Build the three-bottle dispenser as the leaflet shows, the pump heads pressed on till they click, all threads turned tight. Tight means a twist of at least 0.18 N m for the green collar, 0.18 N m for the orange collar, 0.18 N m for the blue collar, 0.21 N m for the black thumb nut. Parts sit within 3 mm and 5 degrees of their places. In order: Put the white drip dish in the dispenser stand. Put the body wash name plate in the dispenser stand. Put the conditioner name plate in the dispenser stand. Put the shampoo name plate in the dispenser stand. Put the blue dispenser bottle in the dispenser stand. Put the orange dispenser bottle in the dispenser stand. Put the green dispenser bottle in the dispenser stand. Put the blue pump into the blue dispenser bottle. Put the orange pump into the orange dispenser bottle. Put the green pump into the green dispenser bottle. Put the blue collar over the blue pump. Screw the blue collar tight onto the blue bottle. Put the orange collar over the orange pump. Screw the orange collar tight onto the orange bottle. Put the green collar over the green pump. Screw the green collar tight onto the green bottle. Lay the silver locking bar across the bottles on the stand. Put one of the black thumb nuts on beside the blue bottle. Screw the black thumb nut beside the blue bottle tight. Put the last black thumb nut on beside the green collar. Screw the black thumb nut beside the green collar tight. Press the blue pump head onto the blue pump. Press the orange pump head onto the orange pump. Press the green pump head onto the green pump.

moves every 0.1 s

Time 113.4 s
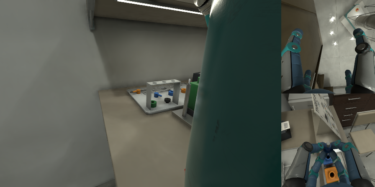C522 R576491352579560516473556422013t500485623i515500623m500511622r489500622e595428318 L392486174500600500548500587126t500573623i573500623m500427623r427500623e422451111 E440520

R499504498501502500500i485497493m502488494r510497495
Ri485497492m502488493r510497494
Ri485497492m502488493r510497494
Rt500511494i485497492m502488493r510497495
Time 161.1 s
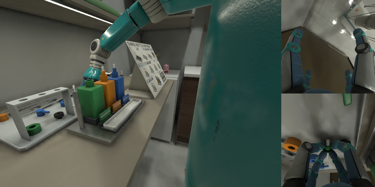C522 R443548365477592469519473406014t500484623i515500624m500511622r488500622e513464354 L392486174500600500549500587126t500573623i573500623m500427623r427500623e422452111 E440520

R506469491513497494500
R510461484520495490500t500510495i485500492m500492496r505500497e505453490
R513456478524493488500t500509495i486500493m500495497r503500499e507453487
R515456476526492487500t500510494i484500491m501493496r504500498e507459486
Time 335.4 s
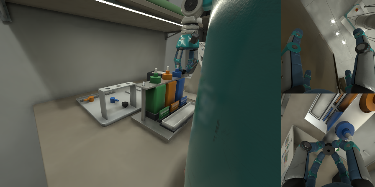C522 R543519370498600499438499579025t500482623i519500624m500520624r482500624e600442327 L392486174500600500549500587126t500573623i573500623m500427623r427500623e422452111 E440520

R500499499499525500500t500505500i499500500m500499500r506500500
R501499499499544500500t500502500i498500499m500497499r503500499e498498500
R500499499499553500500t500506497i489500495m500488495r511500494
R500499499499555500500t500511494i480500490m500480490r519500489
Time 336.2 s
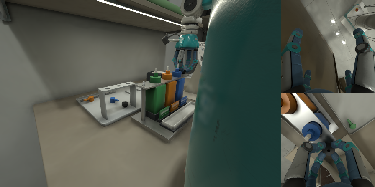C522 R543519369498600499571503570021t500484623i518500623m500518623r484500623e597439327 L392486174500600500549500587126t500573623i573500623m500427623r427500623e422452111 E440520

R500498500499555500500i479500489m500479489e498496499
R500498500500555500500
R500498500500555500500t500513493i479500488r521500488
R500498500499555500500
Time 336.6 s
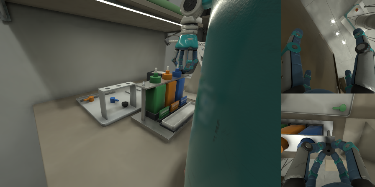C522 R543519369498600499600502496020t500484623i518500623m500518623r484500623e596436327 L392486174500600500549500587126t500573623i573500623m500427623r427500623e422452111 E440520

R500498500499555500500i478500487m500478488r522500487
R500498500499554500500t500514492e497496499
R500498500499554501500
R500498500500551501500i477500487m500477487r523500486
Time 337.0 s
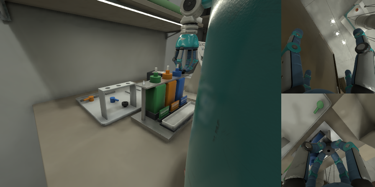C522 R543519370497600499566501425020t500484623i517500623m500518623r484500623e594434326 L392486174500600500549500587126t500573623i573500623m500427623r427500623e422452111 E440520

R500497500500532500500
R499498500500512500500
hold
hold
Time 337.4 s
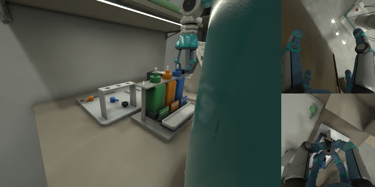C522 R543519370498600500550501413020t500484622i517500623m500518623r484500623e592432326 L392486174500600500549500587126t500573623i573500623m500427623r427500623e421452111 E440520

R500494500500498500500t500511494i482500491m500482491r518500490
R500491499500497500500t500504498i494500497m500494497r506500497
R500490499500494500500t500499500i501500500m500501500r499500500
R500488499501488501500t500498500i502500500m500502500r498500500
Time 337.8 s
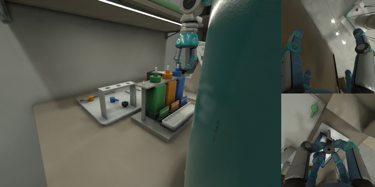C522 R543517370498600500556501417021t500484622i518500623m500519623r484500623e593432326 L392486174500600500549500587126t500573623i573500623m500427623r427500623e422452111 E440520

R498486497501471500500t500496500i502500500m500503500r497500500
R497487495500455499500t500494500i505500500m500504500r493500500
R498491496500447499500t500495500e508509500
R501496498500446500500r496500500e508510501
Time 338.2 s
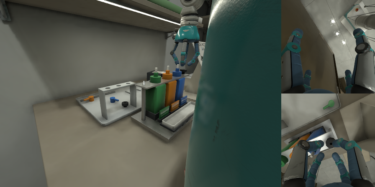C522 R542512368498600499595502469031t500478623i522500623m500522623r478500623e596434324 L392486174500600500549500587126t500573623i573500623m500427623r427500623e422452111 E440520

R501499499501446500500e506508502
R502500499501447500500
R501500499501446500500
R501499499501446500500
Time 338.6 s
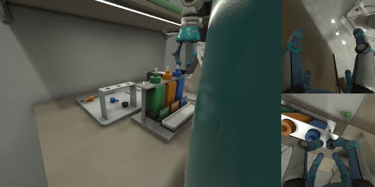C522 R542513368498600499588502547032t500477623i523500623m500523623r477500623e598437325 L392487174500600500549500587126t500573623i573500623m500427623r427500623e422452111 E440520

R501499500501446500500
R501499500501446500500
R501499500501446500500e504509502
R501500500501446499500
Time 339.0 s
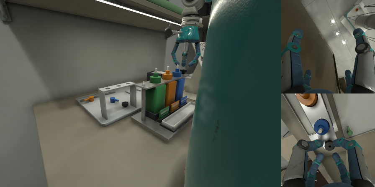C522 R542513368498600500527501596032t500477623i523500623m500523623r477500623e600440325 L392486174500600500549500587126t500573623i573500623m500427623r427500623e422452111 E440520

R502503502501446499500
R503507503501446500500
R503512503501446500500
R502514502501450500500
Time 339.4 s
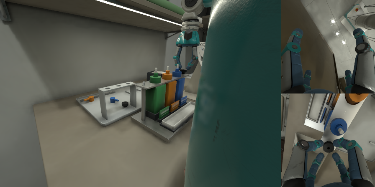C522 R543517369498600500449499586032t500477623i523500623m500523623r477500623e600442327 L392486174500600500549500587126t500573623i573500623m500427623r427500623e422452111 E440520

R501510501500468500500e501506504
R501503500500489500500
hold
hold
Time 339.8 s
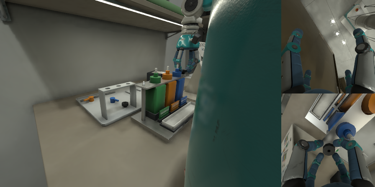C522 R544519370498600499434499575032t500477623i523500623m500523623r477500623e600444328 L392486174500600500549500587126t500573623i573500623m500427623r427500623e422452111 E440520

hold
R500499500500501500500t500503501i496500500m500496500r505500500
R500499500500502500500t500504501i495500500m500495500
R500498500500504500500t500504500i495500500m500495500r506500500
R500498500500508500500t500506500i495500500m500495500r506500500
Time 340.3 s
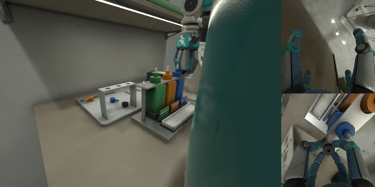C522 R543519370498600500437499577026t500481623i520500623m500520624r481500623e600444328 L392486174500600500549500587126t500573623i573500623m500427623r427500623e422452111 E440520

R501499499500526500500t500506500i494500500m500500499r506500500
R501499499499544500500t500503500i499500499m500500499r501500499
R500499499499553500500t500505497i490500495m500489495r510500495
R500499500499554500500t500510494i481500490m500479490r518500490e498497500
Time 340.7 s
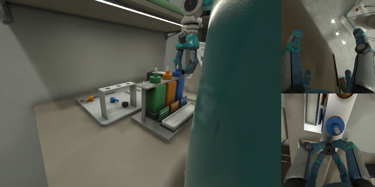C522 R543519369498600499487500599023t500484624i519500624m500520623r483500624e599441327 L392486174500600500549500587126t500573623i573500623m500427623r427500623e422452111 E440520

R500499500499555500500t500515491i475500486m500474486r524500486
R500499500499554500500
R500498499500554500500
R500498500500554500500t500514492e499497499
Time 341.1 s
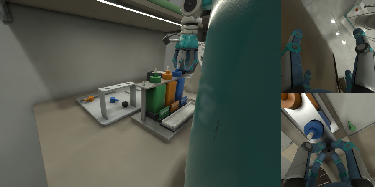C522 R543519369498600499563502578020t500484623i518500623m500518623r484500623e598439327 L392486174500600500549500587126t500573623i573500623m500427623r427500623e422452111 E440520

R500498500499555501500m500477488
R500498500499555501500
R500498500499555500500
R500498500499554500500
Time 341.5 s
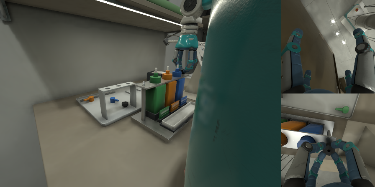C522 R543519369498600499600502507020t500484623i518500623m500518623r484500623e596437327 L392486174500600500549500587126t500573623i573500623m500427623r427500623e422452111 E440520

R500498500499555500500e497496500
R500498500499555500500
R500498500499555500500
R500498500500551500500
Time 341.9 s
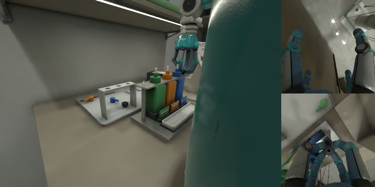C522 R543519370498600499573501432020t500484623i518500623m500518623r484500623e594435327 L392486174500600500549500587126t500573623i573500623m500427623r427500623e422452111 E440520

R500498500500532500500
hold
R500498500500502501500
Ri477501486r522501487
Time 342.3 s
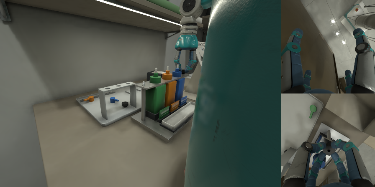C522 R543519370498600499551500414020t500485623i518500623m500518623r484500623e594434327 L392486174500600500549500587126t500573623i573500623m500427623r427500623e422452111 E440520

Rt500511494i482501491m500482491r517501491
R500496499500498500500t500504498i493500497m500493497r506500497
R500495499500497500500t500499500i501500500m500501500r499500500
R500495499500494500500t500498500i502500500m500502500r498500500
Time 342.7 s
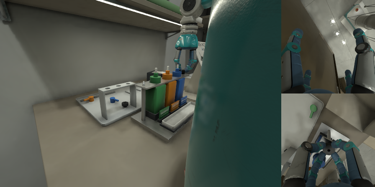C522 R543519370498600499553500415023t500483623i519500623m500519623r483500623e594434326 L392486174500600500549500587126t500573623i573500623m500427623r427500623e422452111 E440520

R500494499501488500500t500497500i503500500m500503500r497500500
R501494499501471500500t500496500i503500500m500504500r496500500e505505499
R501494499501455500500t500496500i503500500m500503500r495500500e507508499
R501496500500448500500t500497500
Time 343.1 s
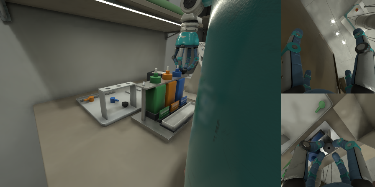C522 R543516370497600500582502443030t500479623i522500624m500523623r479500623e596435326 L392486174500600500549500587126t500573623i573500623m500427623r427500623e422452111 E440520

R501498499500446500500t500498500
R501500499501446500500
R501500499501445500500
R501499499501445500500
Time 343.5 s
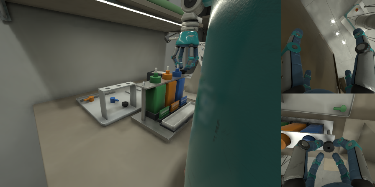C522 R543516369498600499598503520033t500477623i524500624m500523623r477500623e597438326 L392486174500600500549500587126t500573623i573500623m500427623r427500623e422452111 E440520

R501499499501446500500e505508501
R501499500501446500500
R501499500501446500500
R501499500501447500500
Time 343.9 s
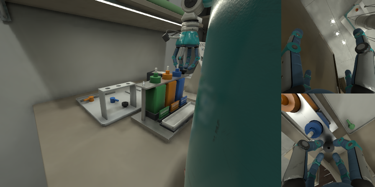C522 R543516369498600499553502585033t500477623i524500624m500523623r477500623e599440326 L392486174500600500549500587126t500573623i573500623m500427623r427500623e422452111 E440520

R501499500501446500500
R501501500501445500500
R501502500501446500500e503508502
R501504500501446500500
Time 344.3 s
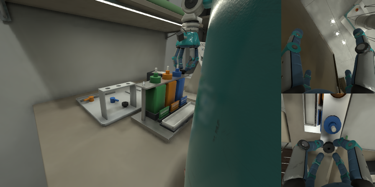C522 R543517369498600499475500597033t500477623i524500624m500523623r477500623e600443327 L392486174500600500549500587126t500573623i573500623m500427623r427500623e422452111 E440520

R500505500501450500500
R500504500501469500500
R500501500500488500500
hold
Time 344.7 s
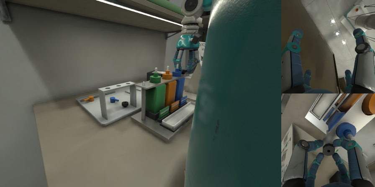C522 R543519370498600499433499574033t500477623i524500624m500523623r477500623e600444327 L392486174500600500549500587126t500573623i573500623m500427623r427500623e422452111 E440520

hold
R500499500500502500500t500504500i495500500m500495500r505500500
R500499500500503500500t500505500i494500500m500494500
R501499500500504500500t500505500i494500500r506500500
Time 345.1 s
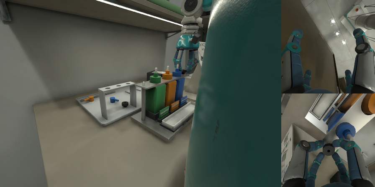C522 R543519370498600499434499575027t500480623i521500624m500521624r480500624e600444328 L392486174500600500549500587126t500573623i573500623m500427623r427500623e422452111 E440520

R501499500500508500500t500505500i494500499m500494499r506500499
R501498499500526500500t500505500i498500499m500499499r506500499
R500499499499544500500t500503499i494500498m500494498r505500498e499498500
R500499499499553500500t500508495i485500493m500485493r513500493
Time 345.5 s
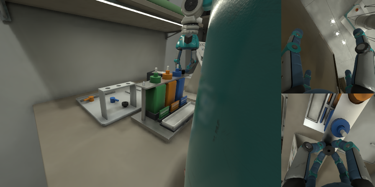C522 R543519369498600499466500594023t500483624i519500624m500520624r483500624e600443327 L392486174500600500549500587126t500573623i573500623m500427623r427500623e422452111 E440520

R500499499499555500500t500510494i480500490m500480490r517500491
R500498499499554500500i481500490
R500498499499554500500i482500491m500482491e498497500
R500498499499555500500
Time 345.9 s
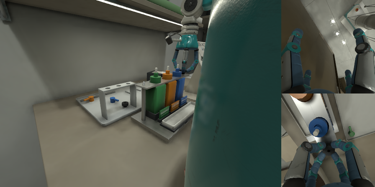C522 R543519369498600499545502589021t500484623i518500623m500518623r484500623e599441327 L392486174500600500549500587126t500573623i573500623m500427623r427500623e422452111 E440520

R500498500499555500500t500511494i480500489m500480490r518500490
R500498500499555500500t500513493i478500488m500478488r520500489
R500498500500555500500t500514492i476500486m500477487r522500487e498496499
R500498500500555500500
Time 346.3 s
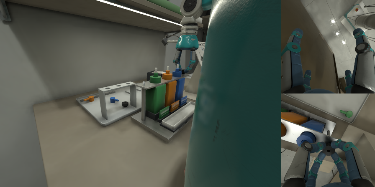C522 R543519369498600499596502528020t500484623i517500623m500518623r484500623e597439327 L392486174500600500549500587126t500573623i573500623m500427623r427500623e422452111 E440520

R500497500499554501500
R500497500499555501500
R500497500499555500500e497496500
R500497500499555500500
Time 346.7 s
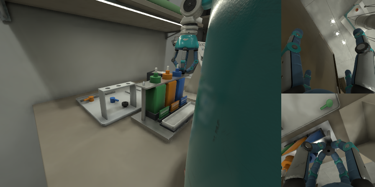C522 R543519370498600499586502449020t500484622i517500623m500518623r484500623e596436327 L392486174500600500549500587126t500573623i573500623m500427623r427500623e422452111 E440520

R500497500500551500500
R500497500500531500500
R500497500500512500500
hold
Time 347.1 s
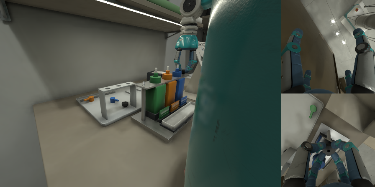C522 R543519370498600499552500414020t500484622i517500623m500518623r484500623e594435327 L392486174500600500549500587126t500573623i573500623m500427623r427500623e422452111 E440520

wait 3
R500496500
R499495500
hold
hold
R499494499500499501500t500507496i487500494m500487494r512500494
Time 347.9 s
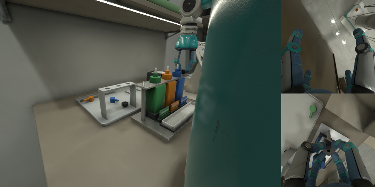C522 R543519370498600499552500415020t500484622i517500623m500518623r484500623e594435327 L392486174500600500549500587126t500573623i573500623m500427623r427500623e422452111 E440520

R500493499500497501500t500501500i499500500m500499500r501500500
R500493499501494500500t500499500i501500500m500501500r499500500
R500492499501488500500t500497500i502500500m500502500r497500500
R500493499500472500500t500496499i503500499m500503499r496500499
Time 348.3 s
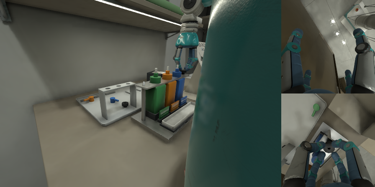C522 R543517370498600500564502423025t500482623i520500624m500520624r482500623e595435326 L392486174500600500549500587126t500573623i573500623m500427623r427500623e422452111 E440520

R501495499500455500500t500496500i504500500r495500500
R501497499500447500500t500497501i503500500r496500500e506509501
R501498498501446500500t500497501i502500500
R501499499501445500500
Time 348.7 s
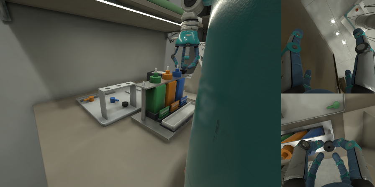C522 R543516369497600499599503490032t500478623i523500624m500523623r478500623e597437326 L392486174500600500549500587126t500573623i573500623m500427623r427500623e422452111 E440520

R501499499501445500500r499500500
R500499500501446500500
R501499499501446500500e504508502
R502499499501446500500
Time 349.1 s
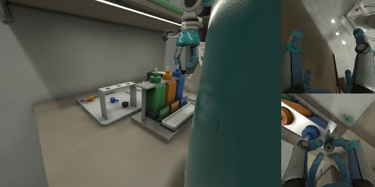C522 R543516369497600499575503566033t500477623i523500624m500523623r477500623e599440326 L392486174500600500549500587126t500573623i573500623m500427623r427500623e422452111 E440520

R501499500501446500500
R501499500501446499500
R501500500501446500500
R501501500501446500500e503507501
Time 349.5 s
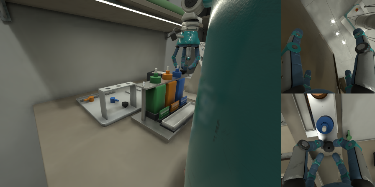C522 R543516369498600499505501600033t500477623i523500624m500523623r477500623e600442327 L392487174500600500549500587126t500573623i573500623m500427623r427500623e422452111 E440520

R501502501501446500500
R500504501501445500500
R500505501501449500500
R501504500500468500500
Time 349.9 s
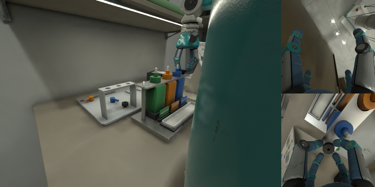C522 R543518370498600499435499576033t500477623i523500624m500523623r477500623e600444328 L392486174500600500549500587126t500573623i573500623m500427623r427500623e422452111 E440520

R501501499500488500500
hold
hold
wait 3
R500500500
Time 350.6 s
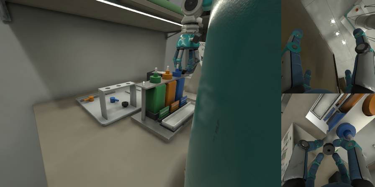C522 R543518370498600499432499573033t500477623i523500624m500523623r477500623e600444328 L392486174500600500549500587126t500573623i573500623m500427623r427500623e422452111 E440520

hold
R501500500
hold
hold
R500499500500501500500t500505500i494500500m500495500r505500500
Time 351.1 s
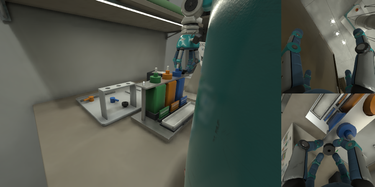C522 R544519370498600499432499573033t500477623i523500624m500523623r477500623e600444328 L392486174500600500549500587126t500573623i573500623m500427623r427500623e422452111 E440520

R500499500500503500500
R500499500500504500500t500505500i494500500m500495500r505500500
R500499499500508500500t500505500i499500499m500499500r505500500
R501499499500526500500t500505500r505500500e501501500
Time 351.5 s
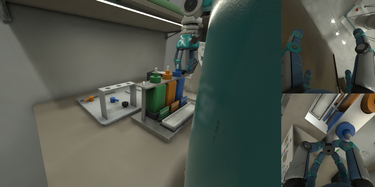C522 R543519370498600499437499578025t500482624i520500624m500520624r481500623e600444328 L392486174500600500549500587126t500573623i573500623m500427623r427500623e422452111 E440520

R501499499499544500500t500502499i496500498m500497499r502500499
R500499500499553500500t500506497i486500495m500487495r510500495
R499499500499555500500t500511493i478500490m500478489r517500490
R500498499499555500500t500513492i478500488m500478488r519500489
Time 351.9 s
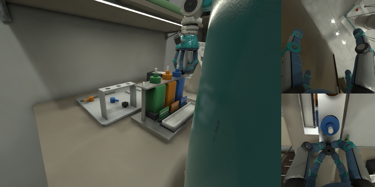C522 R543519369498600499505501600021t500484623i518500623m500519623r484500623e599442328 L392487174500600500549500587126t500573623i573500623m500427623r427500623e422452111 E440520

R500498499499555500500t500510494i482500491m500482491r515500492e499497499
R500498500499555500500t500510495
R500498500499554500500i481500491m500482491r516500492
R500498500499555500500
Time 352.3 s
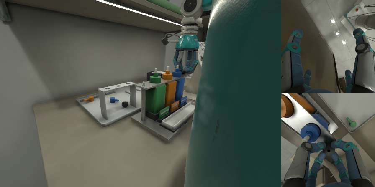C522 R543519369498600499576503564021t500484623i518500623m500518623r484500623e598441328 L392486174500600500549500587126t500573623i573500623m500427623r427500623e422452111 E440520

R500498500499555500500e498496499
R500497500500555500500
R500497500499555500500
R500498500499555500500
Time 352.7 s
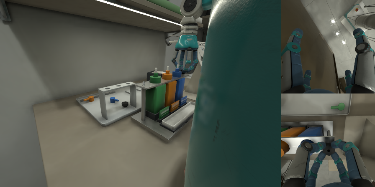C522 R543519369498600499599502489021t500484623i518500623m500518623r484500623e597438327 L392486174500600500549500587126t500573623i573500623m500427623r427500623e422452111 E440520

R500498500499555500500e498496499
R500497500499555500500
R500497500499551501500
R500498500500533500500
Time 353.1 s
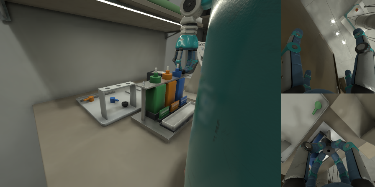C522 R543519370497600499561501421021t500484623i518500623m500518623r484500623e595436327 L392486174500600500549500587126t500573623i573500623m500427623r427500623e422452111 E440520

hold
R500497500500502500500
hold
Rt500508496i486501493m501486493r513501493
R500496499500499501500t500503499i495500498m500495498r504500498
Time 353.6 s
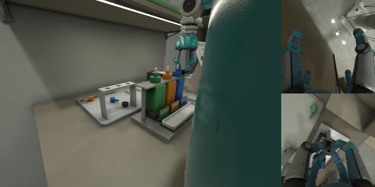C522 R543519370498600499552500415021t500484623i518500623m500518623r484500623e595435327 L392486174500600500549500587126t500573623i573500623m500427623r427500623e422452111 E440520

R500495499500497501500t500499500i501500500m500501500r499500500
R500495499500494500500t500498500i502500500m500502500r498500500
R500495499501488500500t500497500i503500500m500503500r497500500
R501494499501471500500t500496500i503500500m500504500r496500500
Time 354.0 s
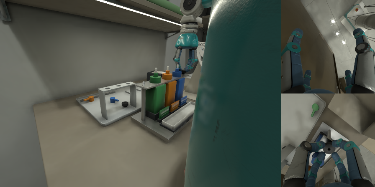C522 R543518370497600500561501420026t500482623i521500624m500521624r482500623e595435326 L392486174500600500549500587126t500573623i573500623m500427623r427500623e422452111 E440520

R501494499500455500500m500503500r496500500e506507500
R501496500500448500500t500497500i502500500r497500500e506509501
R501498500501446500500i501500499r498500500e505507501
R501499499501446500500
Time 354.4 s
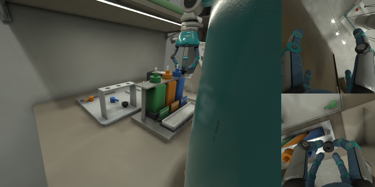C522 R543516370497600499598502481032t500478623i523500624m500524624r478500623e598438326 L392486174500600500549500587126t500573623i573500623m500427623r427500623e422452111 E440520

R500499499501446500500t500499500r499500500
R501500499501446500500
R501500499501446500500
R501499499501446500500e504507501
